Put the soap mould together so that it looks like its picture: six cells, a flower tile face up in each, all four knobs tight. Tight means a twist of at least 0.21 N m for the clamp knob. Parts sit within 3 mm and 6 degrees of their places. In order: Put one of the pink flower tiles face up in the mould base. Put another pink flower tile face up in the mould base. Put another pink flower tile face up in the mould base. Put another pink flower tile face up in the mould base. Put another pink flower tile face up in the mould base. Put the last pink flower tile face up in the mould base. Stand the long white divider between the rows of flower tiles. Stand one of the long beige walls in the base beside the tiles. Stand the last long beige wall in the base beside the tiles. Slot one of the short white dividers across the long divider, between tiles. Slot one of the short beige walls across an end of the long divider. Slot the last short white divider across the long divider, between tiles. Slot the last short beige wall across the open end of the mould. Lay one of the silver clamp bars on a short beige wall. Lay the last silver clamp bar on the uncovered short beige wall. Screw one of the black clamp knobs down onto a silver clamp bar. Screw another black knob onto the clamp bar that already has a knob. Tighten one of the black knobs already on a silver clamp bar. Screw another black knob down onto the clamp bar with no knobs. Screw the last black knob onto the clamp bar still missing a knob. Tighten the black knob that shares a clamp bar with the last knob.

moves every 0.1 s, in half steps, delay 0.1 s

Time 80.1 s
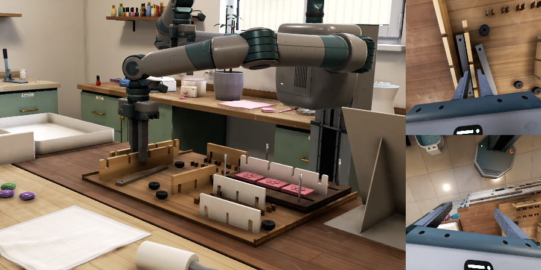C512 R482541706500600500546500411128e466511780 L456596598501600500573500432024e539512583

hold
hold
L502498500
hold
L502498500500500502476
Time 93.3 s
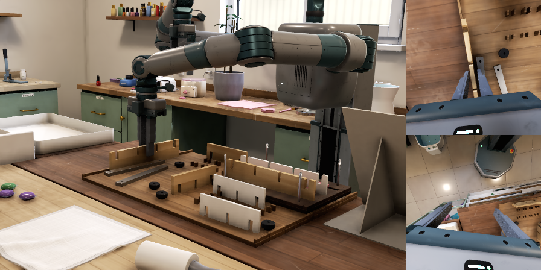C512 R482541706500600500546500411128e466511780 L459597620500600500573500432011e536510587

L504498501
hold
L504496501
L504490499
L502480498
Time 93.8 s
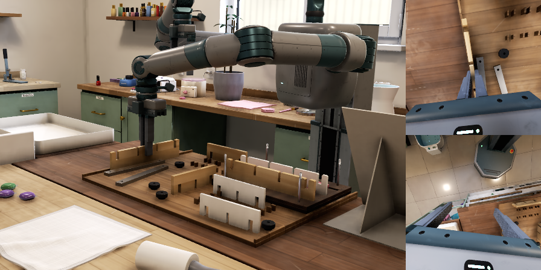C512 R482541706500600500546500411128e466511780 L459597620500600500573500432009e536510587

L504458499
L504432499
L520406492500496500500
L543386483500490500500
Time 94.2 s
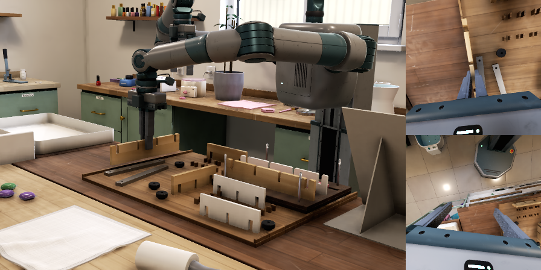C512 R482541706500600500546500411128e466511780 L460588620500600500573500432009e537505586

L576382470500480500500e560420443
L608392456500468500500e582420424
L633414443500454498500e604428410
L651434439500444498500
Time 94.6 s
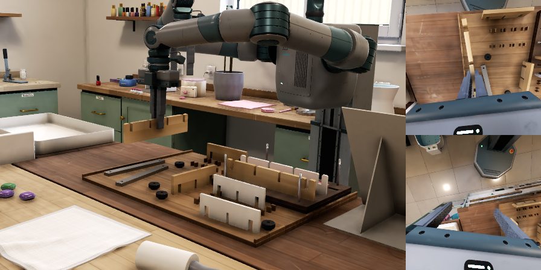C512 R482541706500600500546500411128e466511780 L473571614499600499582500443009e549492575

L658454434500434498500
L662468433500428498500
L665480432500424498500
L666488432500422498500e644482423
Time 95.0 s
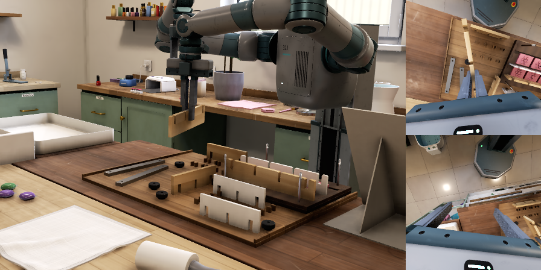C512 R482541706500600500546500411128e466511780 L498565604499600499597501477009e570486560

L666494434500420498500e648490430
L666500434500418498500e655494438
L666506434500418498500
L666512434500420498500
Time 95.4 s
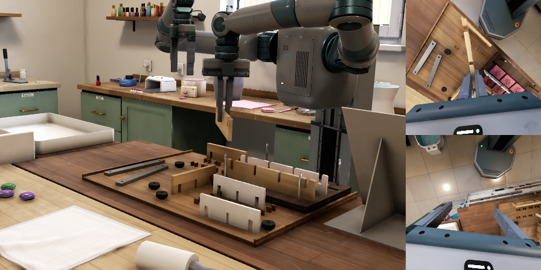C512 R482541706500600500546500411128e466511780 L523565593499600499598501520009e595484549

L664522434500424498500
L662532435501430496500
L657548438499436496500
L648566442499442496500e657574483
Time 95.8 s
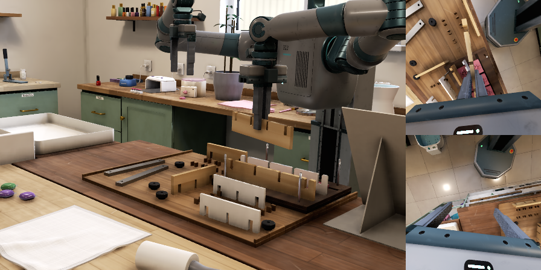C512 R483541706500600500546500411128e466511780 L548569582500600499583501556009e622492542

L628582450498454498500e634572495
L596590464500470498500
L562584479500484500500
L535566489
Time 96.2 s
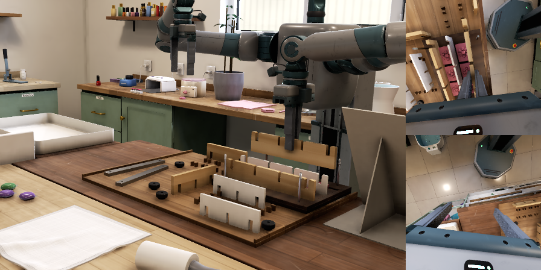C512 R483541706500600500546500411128e466511780 L565583575501600499569500572009e641503541

L517546496
L508528500
L504516501
hold
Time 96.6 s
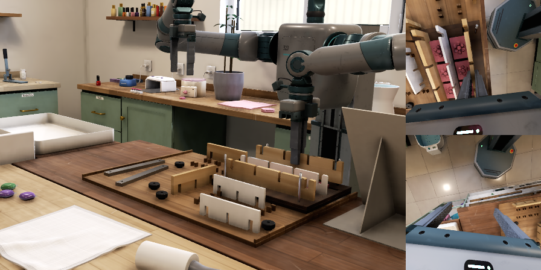C512 R482541706500600500546500411128e466511780 L567589574501600499569500573009e643506541

hold
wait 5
L497496505
hold
hold
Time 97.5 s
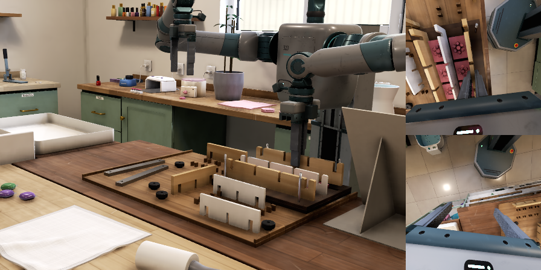C512 R483541706500600500546500411128e466511780 L567589575501600499569500573009e642506541

hold
L502498502
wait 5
L498500498498500498500
L497502493
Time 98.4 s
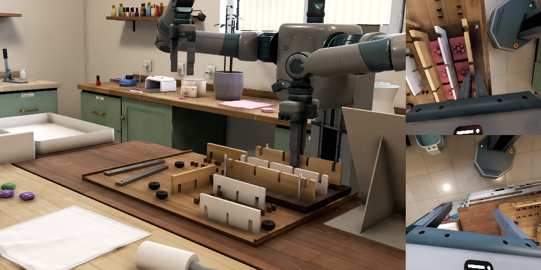C512 R482541706500600500546500411128e466511780 L567590575501600499569500573009e642506541

L494504490
L492502492
L495504495
L496506499498500500500
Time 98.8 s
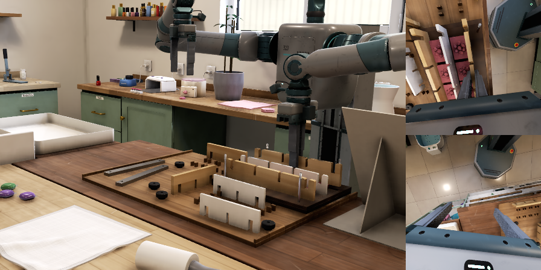C512 R482541706500600500546500411128e466511780 L566590573502600498569500573009e640506541

L497506503
L494504507
L497504505502500502500
L499506504503500503500
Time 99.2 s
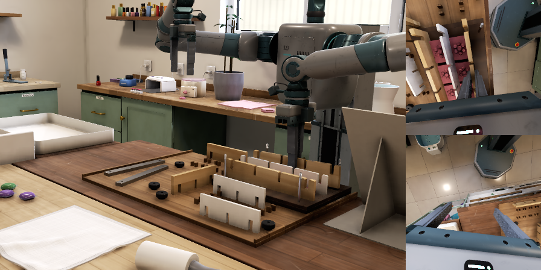C512 R482541706500600500546500411128e466511780 L565592573503600498569500573009e639506541

L502508502505500505500
L502510502
hold
L502502502500500500500
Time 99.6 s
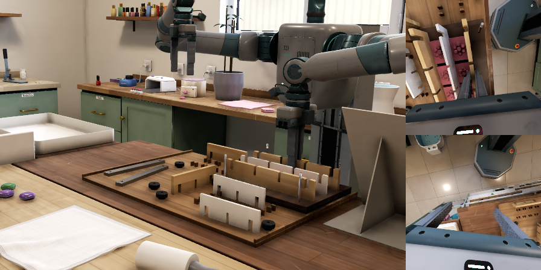C512 R483541706500600500546500411128e466511780 L565593573501600500569500573009e641507541

hold
L502498502
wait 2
L502498502500500500514
L502498502500500500510
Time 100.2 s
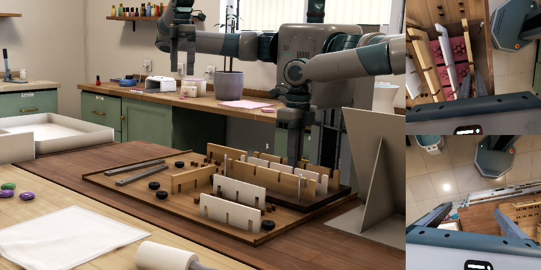C512 R482541706500600500546500411128e466511780 L565594573501600500569500573018e641507541

hold
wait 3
L502490502
L502476502
L500454502
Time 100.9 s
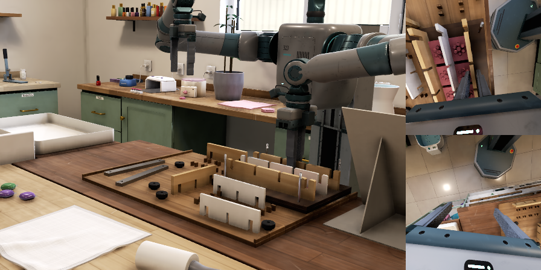C512 R482541706500600500546500411128e466511780 L565593573501600500569499573019e641507541

L500432502e503478503
L489426494e493470503
L469432481
L439452460
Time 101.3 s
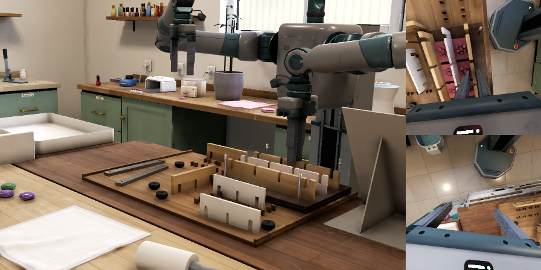C512 R483541706500600500546500411128e466511780 L564584573500600500569500573019e642503541

L407470439
L381486418e398466496
L364494409e379468500
L361502406e376474503
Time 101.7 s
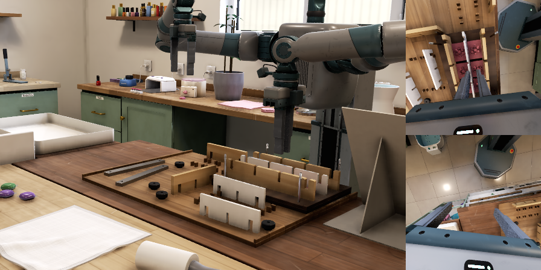C512 R482541706500600500546500411128e466511780 L550579563501600501569499573019e628498541

L359510405e369486508
L373524415497500503500e379500510
L395540430
L429544452
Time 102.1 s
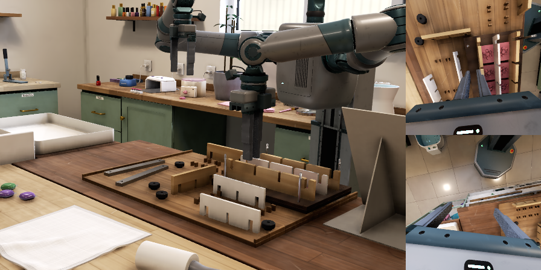C512 R482541706500600500546500411128e466511780 L528581549501600501568498573019e609497542

L459540471
L483528486
L495518495
hold
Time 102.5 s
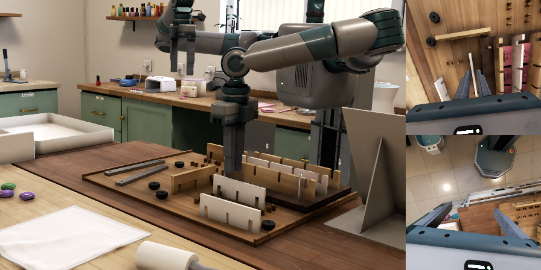C512 R482541706500600500546500411128e466511780 L521587544501600501568499573019e604499543

hold
hold
hold
L502512502
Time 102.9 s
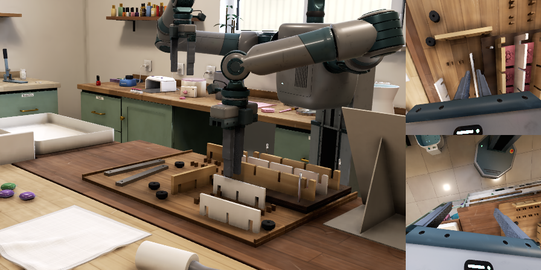C512 R482541706500600500546500411128e466511780 L521588543500600500569500573019e604500543

L500524502
L500540502
L500546500
L502540500
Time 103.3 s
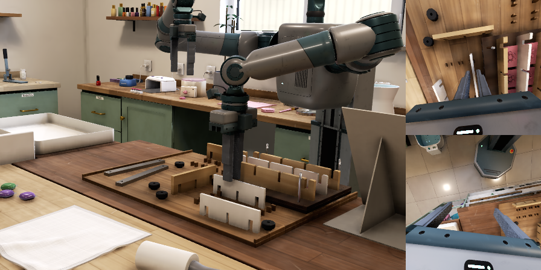C512 R482541706500600500546500411128e466511780 L521592543500600500569500573019e603501543

L502530500
hold
hold
L502500502
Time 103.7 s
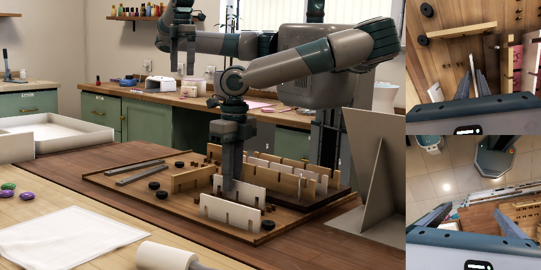C512 R482541706500600500546500411128e466511780 L521598543500600500569500573019e602504542

hold
hold
L502498502500500500480
hold
hold
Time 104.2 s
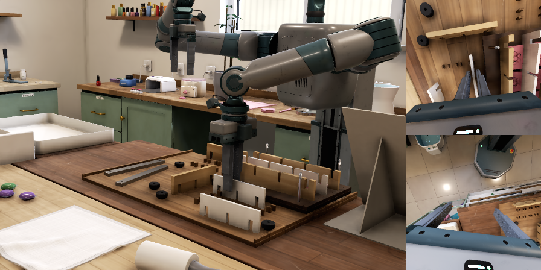C512 R482541706500600500546500411128e466511780 L521598543500600500569500573005e602504542

hold
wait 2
L502492500
L502482500
L502464502
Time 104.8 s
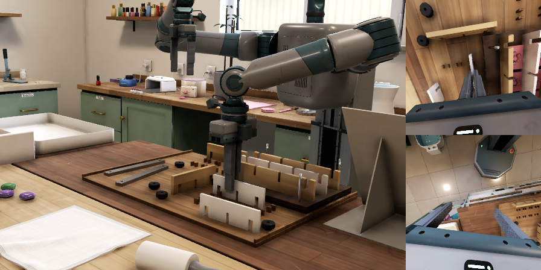C512 R482541706500600500546500411128e466511780 L521597543500600500569500573005e602504542

L502444502e499472504
L508418508500486500500
L518394518500460500500
L532390532500426500500
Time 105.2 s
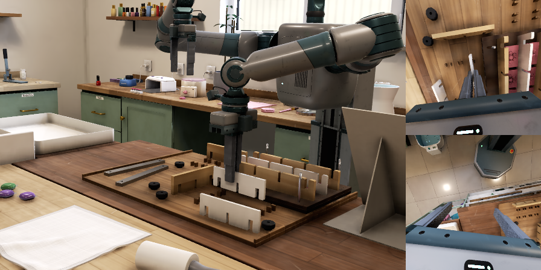C512 R482541706500600500546500411128e466511780 L521589544500600500566500575005e605499543

L544404542500398500500
L554432551500380498500e543464501
L561460558500370498500e547472500
L566480562500366498500e545480500
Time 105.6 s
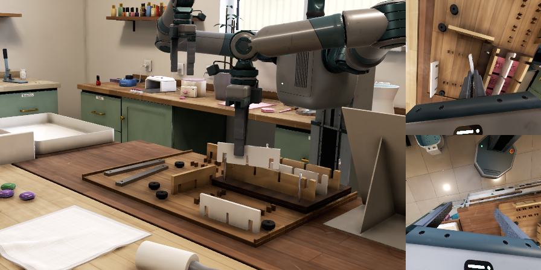C512 R483541706500600500546500411128e466511780 L526575549499600500527501596005e611494543

L567494566500366500500e548490498
L568502564502376500500e548496498
L561510558502396500500
L553518548502422498500
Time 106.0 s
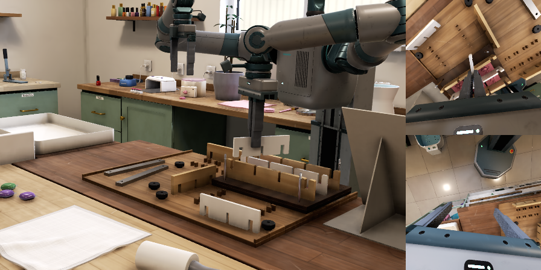C512 R482541706500600500546500411128e466511780 L538574560500600499450500587005e622491542

L535522534500450498500
L524522522e505522495
L512518513500488500500e503524495
L507512508e499522496
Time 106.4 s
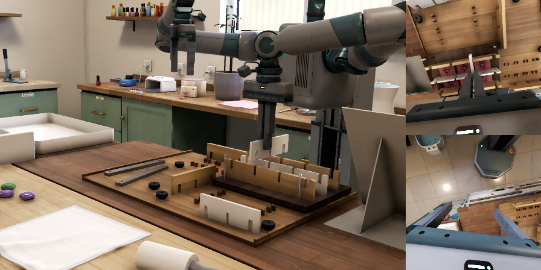C512 R482541706500600500546500411128e466511780 L543577565500600500428500570005e624493542

Le498514498
hold
hold
hold
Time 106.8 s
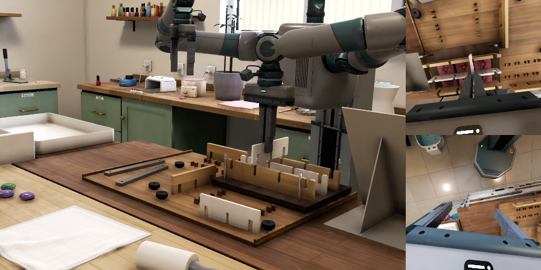C512 R483541706500600500546500411128e466511780 L544578565500600500427500568005e625496541

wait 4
L502508500
L500520500
L502534500
L500538502
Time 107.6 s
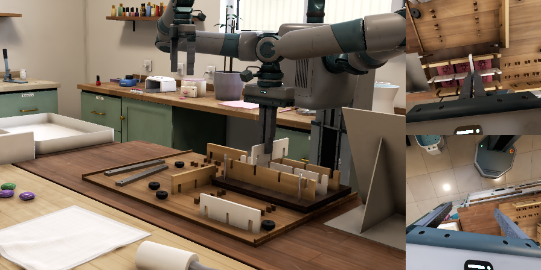C512 R482541706500600500546500411128e466511780 L544580565500600500427500568005e624497541

L502536502500502500500
L502530502
L502528502
L502526502
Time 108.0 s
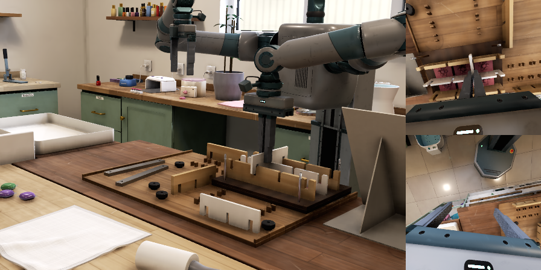C512 R482541706500600500546500411128e466511780 L544586565500600500428500569005e623499541

L502522502
L502518502
L500512502
L502512502
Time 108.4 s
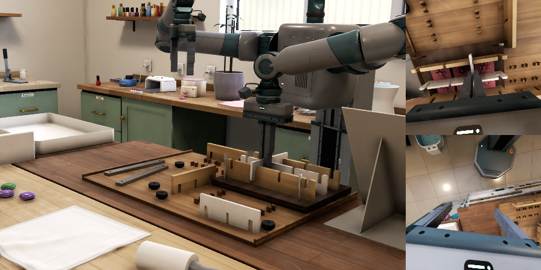C512 R482541706500600500546500411128e466511780 L544590565500600500428500569005e622500541

L502512502
L502512500
L502508500
hold
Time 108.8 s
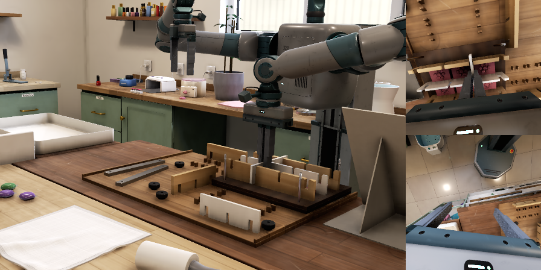C512 R482541706500600500546500411128e466511780 L544592565500600500428500569005e622501540

L502500502
hold
hold
L502498502500500500519
hold
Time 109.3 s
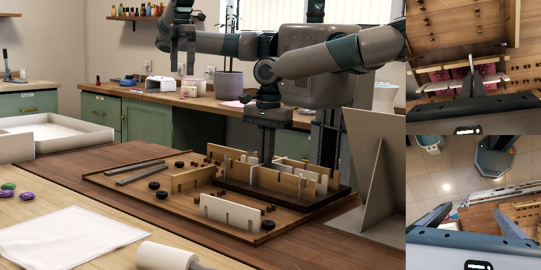C512 R482541706500600500546500411128e466511780 L544593565500600500428500569005e622501540

hold
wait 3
L502490500
L502478500
L498458502
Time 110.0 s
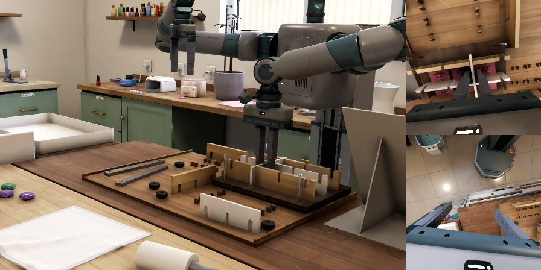C512 R482541706500600500546500411128e466511780 L544592565500600500428500569024e622501540

L494438501e499472504
L476428499e480466506
L448428495e451458510
L412442489
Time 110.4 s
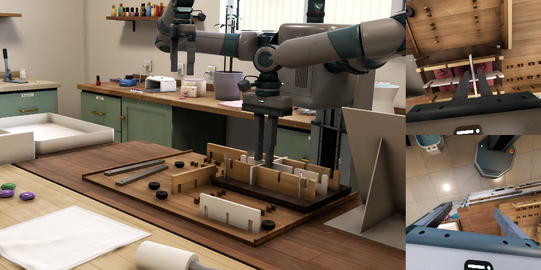C512 R483541706500600500546500411128e466511780 L541582565500600500428500569024e621497541

L379458484
L355478480
L342490482e347488534
L342506482e348500540
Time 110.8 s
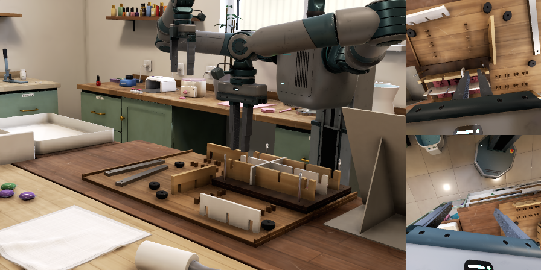C512 R482541706500600500546500411128e466511780 L523577562501600500428500569024e608493543

L347520481e351514545
L369536483e370528543
L399550486e398538535
L436554492e431538524
